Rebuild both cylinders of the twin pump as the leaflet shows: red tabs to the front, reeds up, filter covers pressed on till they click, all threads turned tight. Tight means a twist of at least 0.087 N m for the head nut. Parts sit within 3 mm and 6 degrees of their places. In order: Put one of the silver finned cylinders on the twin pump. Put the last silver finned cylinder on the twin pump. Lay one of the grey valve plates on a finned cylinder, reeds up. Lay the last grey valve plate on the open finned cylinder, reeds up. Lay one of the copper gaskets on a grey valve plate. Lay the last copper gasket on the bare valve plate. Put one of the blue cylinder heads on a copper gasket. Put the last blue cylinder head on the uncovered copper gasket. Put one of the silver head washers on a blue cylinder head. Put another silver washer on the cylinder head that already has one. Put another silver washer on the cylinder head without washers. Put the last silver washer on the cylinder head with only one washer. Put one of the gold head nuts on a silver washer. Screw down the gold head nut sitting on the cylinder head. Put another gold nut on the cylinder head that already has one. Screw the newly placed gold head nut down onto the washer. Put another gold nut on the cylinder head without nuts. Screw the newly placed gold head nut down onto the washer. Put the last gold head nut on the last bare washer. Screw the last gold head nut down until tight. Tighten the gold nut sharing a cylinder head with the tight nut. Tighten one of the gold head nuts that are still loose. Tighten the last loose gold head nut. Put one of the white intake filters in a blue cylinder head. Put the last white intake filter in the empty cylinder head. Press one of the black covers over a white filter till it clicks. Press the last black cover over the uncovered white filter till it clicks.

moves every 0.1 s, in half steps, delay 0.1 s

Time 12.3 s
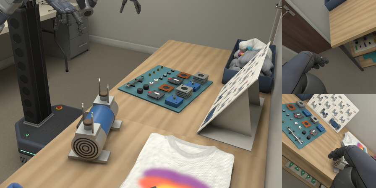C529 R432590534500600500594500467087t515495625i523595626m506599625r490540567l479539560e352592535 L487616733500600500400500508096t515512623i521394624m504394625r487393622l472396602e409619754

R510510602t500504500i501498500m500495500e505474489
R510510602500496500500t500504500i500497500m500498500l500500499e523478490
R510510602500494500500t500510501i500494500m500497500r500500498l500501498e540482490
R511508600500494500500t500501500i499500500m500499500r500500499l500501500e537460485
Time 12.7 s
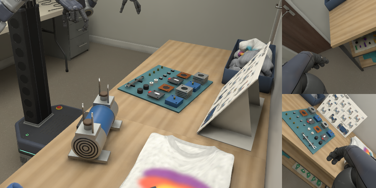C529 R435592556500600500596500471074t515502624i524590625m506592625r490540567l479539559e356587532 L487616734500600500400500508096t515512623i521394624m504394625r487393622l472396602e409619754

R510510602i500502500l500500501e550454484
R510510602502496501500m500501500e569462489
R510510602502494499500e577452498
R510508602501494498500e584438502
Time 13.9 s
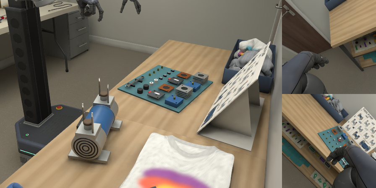C529 R442598617500600499598500480074t515502624i524591625m506591625r490540566l478539560e407556545 L488616734500600500400500508096t515512623i521394624m504394625r487393622l472396602e410619754

hold
hold
hold
hold
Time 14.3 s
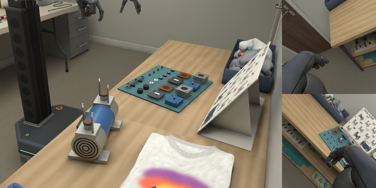C529 R442598616500600500598500480074t515502624i524591625m506591625r490540566l478539560e407557544 L487616734500600500400500508096t515512623i521394624m504394625r487393622l472396602e409619754

hold
R496498499
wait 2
R496500499
hold
B502499500
B508497499
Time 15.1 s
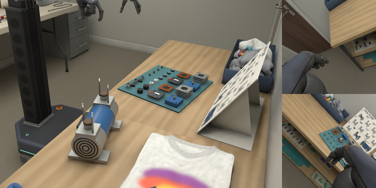C529 R442598616500600500598499480074t515502624i524591625m506591625r490540566l478539560e408557544 L487616734500600500400500508096t515512623i521394624m504394625r487393622l472396602e410619754

B517495498
B527492497
B535489496
B542486495
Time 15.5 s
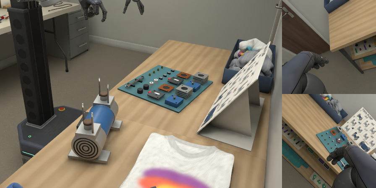C529 R452598607500600499598499479074t515502624i524591625m506591625r490540566l478539560e415557537 L499616724500600500400500510096t515512623i521394624m504394625r487393622l472396602e420619747

B548484494
B553483494
B556482494
B557481493
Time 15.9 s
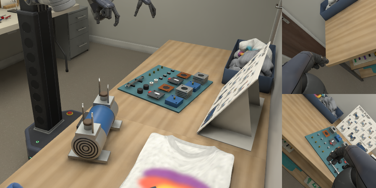C529 R471598590500600500597500477074t515502624i524591625m506591625r490540566l478539560e432557521 L520616706500600500401500511096t515512623i521394624m504394625r487393622l472396602e440619731

B557481493
B556482494
B554483494
B549484494
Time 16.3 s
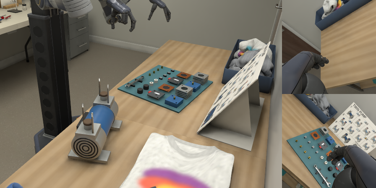C529 R487598574500600500597500475074t515502624i524591625m506591625r490540566l478539560e450557504 L539616689500600500401500513096t515512623i521394624m504394625r487393622l472396602e462619713

B543486495
B537489496
B529491496
B520493497
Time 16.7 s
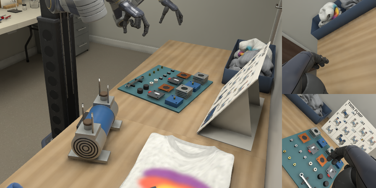C529 R500598561500600500596500474074t515502624i524591625m506591625r490540566l478539560e461556492 L553616676500600500401500515096t515512623i521394624m504394625r487393622l472396602e476619701

B511496499
hold
hold
hold
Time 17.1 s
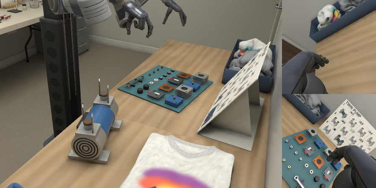C529 R502598560500600500596499474074t515502624i524591625m506591625r490540566l478539560e463556490 L555616674500600500401500515096t515512623i521394624m504394625r487393622l472396602e478619699

hold
hold
hold
hold
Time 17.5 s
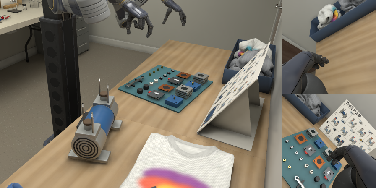C529 R502598559500600500596500474074t515502624i524591625m506591625r490540566l478539560e463557490 L555616674500600500401500515096t515512623i521394624m504394625r487393622l472396602e479619699

hold
R510494492500502500500
R526494480500506500500
R546516467500510500500
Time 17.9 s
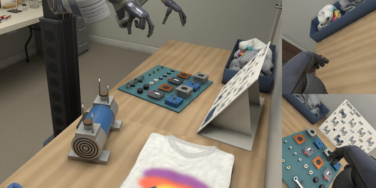C529 R506598557500600500596500471074t515502624i524591625m506591625r490540566l478539560e462557489 L555616674500600500401500515096t515512623i521394624m504394625r487393622l472396602e479619699

R563542457500512500500
R568556454500512500500e488528491
R566558453501514498500
R569556452501514498500
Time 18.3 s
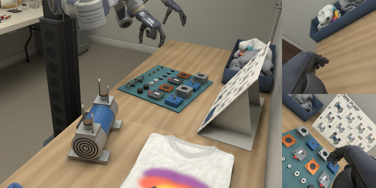C529 R520608548499600500593500462074t515502624i524591625m506591625r490540566l478539560e460563488 L555616674500600500401500515096t515512623i521394624m504394625r487393622l472396602e479620700

R569558452501514498500
R568558454501514498500e509528506
R568558454499512498500e511524507
R568558454499512498500e517524513
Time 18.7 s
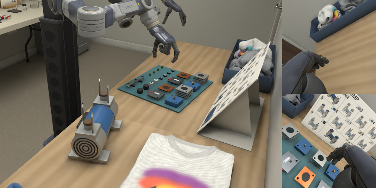C529 R535621538499600500588500453074t515502624i524591625m506591625r490540566l478539560e462570489 L555616674500600500401500515096t515512623i521394624m504394625r487393622l472396602e479619699

R568558456501514498500
R568556456501514498500
R563558459501512498500
R546550469499510498500e522522520
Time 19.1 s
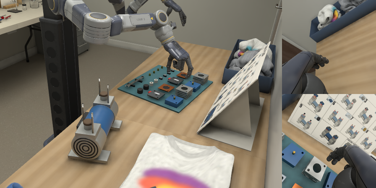C529 R550634528499600501583501445074t515502624i524591625m506591625r490540566l478539560e466577492 L555616674500600500401500515096t515512623i521394624m504394625r487393622l472396602e479619699

R526538480
R510520492
R501506498
hold
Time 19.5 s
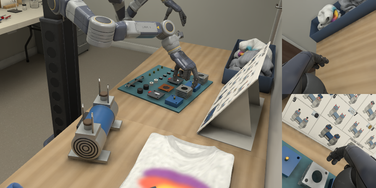C529 R554640526500600500582500443074t515502624i524591625m506591625r490540566l478539560e468579494 L555616674500600500401500515096t515512623i521394624m504394625r487393622l472396602e479619699

hold
R498522499500502500500
R498544499
R498548501
R498538499e502516507
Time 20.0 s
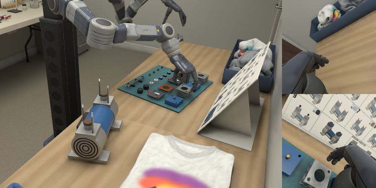C529 R554647526500600500582500442074t515502624i524591625m506591625r490540566l478539560e468583495 L555616674500600500401500515096t515512623i521394624m504394625r487393622l472396602e479619699

R498522501
hold
R498500499
hold
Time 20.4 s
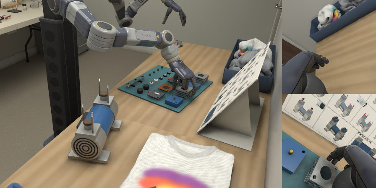C529 R554650526500600500582500442074t515502624i524591625m506591625r490540566l478539560e468584496 L555616674500600500401500515096t515512623i521394624m504394625r487393622l472396602e478619699

Rt500504500i500496500m500496500
Rt500505500i500495500m500495500
Rt500505500m500495500
Rt500505500i500495500m500495500
Rt500505500i500495500m500495500
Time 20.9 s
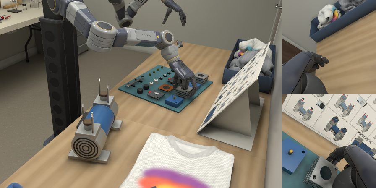C529 R554650526500600500582500442063t515508624i524586625m506585625r490540566l478539560e468584496 L555616674500600500401500515096t515512623i521394624m504394625r487393622l472396602e479619699

Ri500495500m500495500
Rt500504500i500495500m500495500
Rt500504500i500495500m501500500
Rt500503500i500499500m500498500
Rt500512499i500496500m500495499r500501498l501500498
Rt501520498i499492499m500490498r500500497l501500497
Rt501522497i499490499m500490498
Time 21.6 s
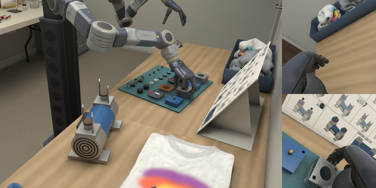C529 R554650526500600500582500442054t515512624i524581626m506581625r490540565l479539559e468584496 L555616674500600500401500515096t515512623i521394624m504394625r487393622l472396602e479619699

Rt501523496i499488498m500488497r500500497l501500497
Rr500500497
Rt502522496m499488497l501500498
Rr500500497l500500498
hold
R498494499r500501497l500500498
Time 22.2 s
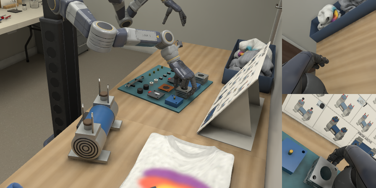C529 R554650526500600500582500442053t515513624i524580625m506580625r490540560l479539554e468584496 L555616674500600500401500515096t515512623i521394624m504394625r487393622l472396602e479619699

R495476497
R486456490500498500500l500501498
R464442474500494500500
R441436457502490501500r500501499e437466450
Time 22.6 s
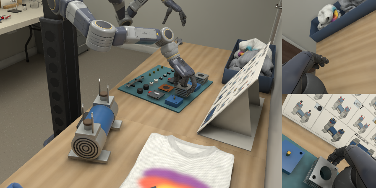C529 R552644524500600500582500443053t516513624i524580625m506580625r490540557l479540552e464581492 L555616674500600500401500515096t515512623i521394624m504394625r487393622l472396602e478619699

R427436447502488501500e419460445
R422440444500488500500r499501499l500501499e411464452
R422442442500488500500e402466457
R424442444500488500500e401468467
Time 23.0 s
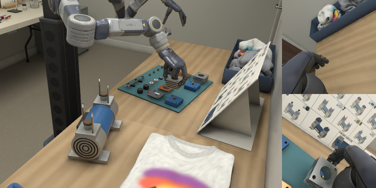C529 R537631513500600500587500451053t516513624i523580625m506580625r490541556l478541551e444573481 L555616674500600500401500515096t515512623i521394624m504394625r487393622l472396602e478619699

R424442444500488500500t501523497r500502499l500501500e395466474
R424442444502486501500e396468485
R424440444501486502500e396470493 Le501500502
R424440444499488502500e398474502 Le501496502
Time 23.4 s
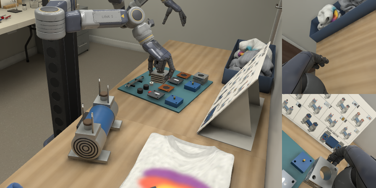C529 R518616499500600500592500460053t516512625i523580625m506580625r490543556l478542551e421566477 L555616674500600500401500515096t515512623i521394624m504394625r487393622l472396602e478619699

R424442444500488500500e400480511
R424444444500488500500e404484518
R422448444502488501500e409494523
R420454442502486501500e412506528
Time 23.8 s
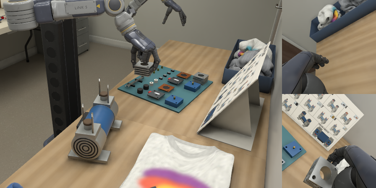C529 R504606488500600500595500468053t516512625i523580625m506580625r490543556l478542551e399563481 L555616674500600500401500515096t515512623i521394624m504394625r487393622l472396602e478619699

R417466439500486500500e421510533
R413480438499488502500
R414498436499488502500
R419512439500488500500
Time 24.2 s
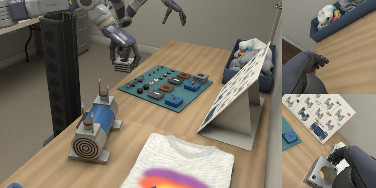C529 R485600475500600500597500477053t516512625i523580625m506580625r490543556l478542551e383567489 L555616674500600500401500515096t515512623i521394624m504394625r487393622l472396602e478619699

R436520454500490500500
R456522470499492502500e474518518
R478514488499496502500
hold
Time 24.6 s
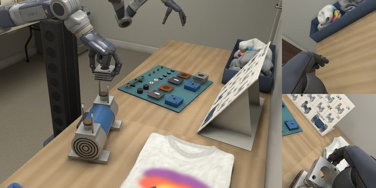C529 R473605465500600500599500484053t516512625i523580625m506580625r490543556l478542551e377573493 L555616674500600500401500515096t515512623i521394624m504394625r487393622l472396602e479619700

R499496502
Rt500523496m500489498
hold
R500506500502500501500
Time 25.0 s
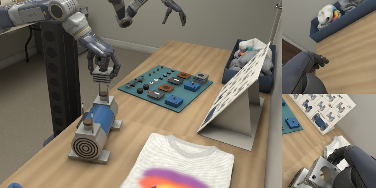C529 R473605465500600500599500484053t515512625i523580625m506580625r490543556l478542551e377573493 L555616674500600500401500515096t515512623i521394624m504394625r487393622l472396602e479619700

R500512500502498501500
R500514500502498501500
R499510502
R499506502
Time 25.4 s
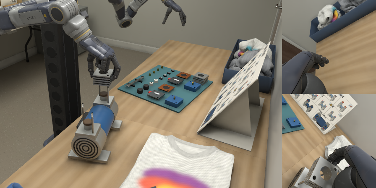C529 R473607465499600502599501485053t515513625i523580625m506580625r490543556l478542551e378574493 L555616674500600500401500515096t515512623i521394624m504394625r487393622l472396602e479619700

R498500501
hold
hold
hold
hold
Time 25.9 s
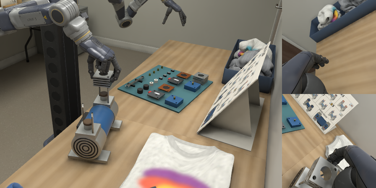C529 R473608465499600502599501485053t515513625i523580625m506580625r490543556l478542551e378575493 L555616674500600500401500515096t515512623i521394624m504394625r487393622l472396602e479619700

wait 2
R499512502
R499528502
R498536501t502523496i499489499
R498538501
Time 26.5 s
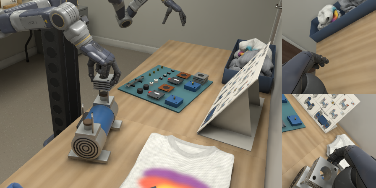C529 R473614465499600502599501485053t515513624i523580625m506580625r490543556l478542551e377578493 L555616674500600500401500515096t515512623i521394624m504394625r487393622l472396602e479619700

R498540501e496516507
R499540502
R499534502
R498528501
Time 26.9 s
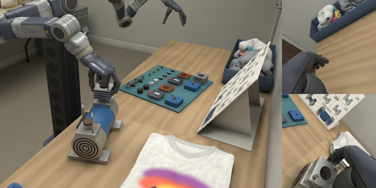C529 R474622465499600502599501485053t515513624i523580625m506580625r490543556l478542551e377582495 L555616674500600500401500515096t515512623i521394624m504394625r487393622l472396602e478619699

R498514501
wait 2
R499500502t502517497i500491499m500491498
Rt500506500i500497500m500497500
Rt500499500i500501500m500501500
Rt500498500i500503500m500502500
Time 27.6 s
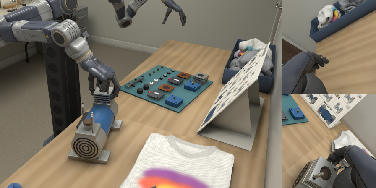C529 R474624465500600501599501485057t515510624i524582625m506582625r490543556l478542551e377584495 L555616674500600500401500515096t515512623i521394624m504394625r487393622l472396602e478619699

Rt500498500i500504500m500504500
Rt500497500i500504500m500504500
Rt500491500i500508500m500509500r500498504l501498503
Rt500493500i500507500l500499503
Rr500498507l500499504
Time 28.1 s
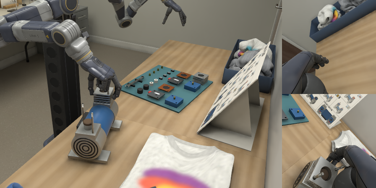C529 R474624465499600502599501485073t515502625i524590625m506591625r490541559l478541554e377584495 L555616674500600500401500515096t515512623i521394624m504394625r487393622l472396602e478619699

Rr500500504l500499502
Rr500500503l501498504
Rr500500502
R498494501r500500502l501499503
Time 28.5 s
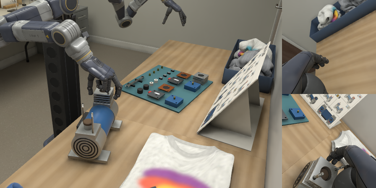C529 R474624465499600502599501485074t515502624i524591625m506591625r490541563l478539557e377584495 L555616674500600500401500515096t515512623i521394624m504394625r487393622l472396602e478619699

R498470501r500500502
R499442502r500500502e501466490
R506418508l500501501e507452483
R516412519500502500500r500499501e513450481
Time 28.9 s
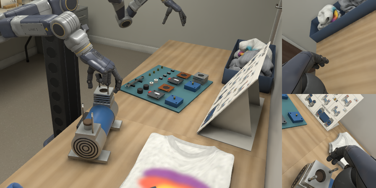C529 R474613466499600501599501485075t515502624i524591625m506591625r490541566l479539559e377577493 L555616674500600500401500515096t515512623i521394624m504394625r487393622l472396602e478619699

R541440540500506500500e525458476
R565478561500508500500e541466470
R575506570500510500500e550478468
R576520572500510500500e556480467
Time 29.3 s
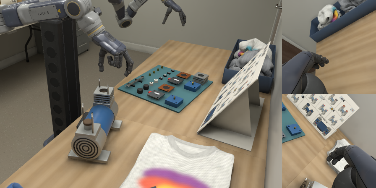C529 R489607479499600501598501478075t515502624i524591625m506591625r490540566l479539560e385570487 L555616674500600500401500515096t515512623i521394624m504394625r487393622l472396602e479619700

R574524572501510498500
R574524572499510498500
R574524572499510498500
R574524572500510500500e598490472
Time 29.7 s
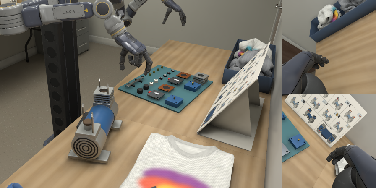C529 R506612495500600501596501471075t515502624i524591625m506591625r490540566l479539560e402567480 L555616674500600500401500515096t515512623i521394624m504394625r487393622l472396602e478619699

R574524572500510500500e607492481 Le505502505
R575522570499510498500e613500489 Le499500502
R574524572501510498500e616506500
R574524572500510500500e620510509
